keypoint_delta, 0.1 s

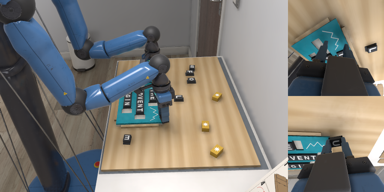R 36 731 838, 5 100 -8, 24 -8 -97, 33. L 3 740 1123, 0 100 -1, 77 -1 -64, 49. Base. Camera 1590, -3 60 80, 100 6 0

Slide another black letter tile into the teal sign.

R471500517489501482516501513 L521500559490501492510500512 B500500500
